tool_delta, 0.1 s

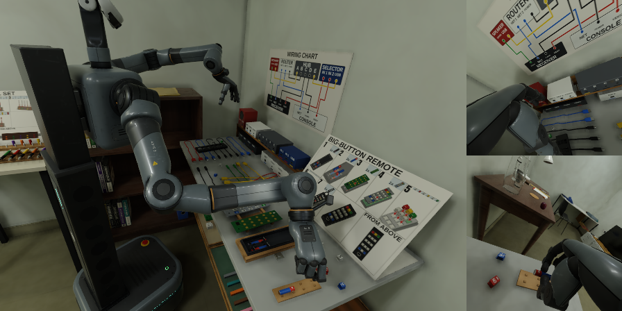R 224 506 373, 5 100 -3, 4 -4 -100, 0, tips 18 34 107, 25 55 109, 6 44 65, -13 41 58. L -8 251 1148, 0 100 0, -68 0 -73, 96, tips 17 13 122, 29 -106 123, 6 -107 125, -18 -107 121. Camera 555, 3 44 90, 100 -6 0

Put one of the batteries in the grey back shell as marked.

R475470481506501499500t501503499i500497498m500500501r500500500 L500500500500500500500
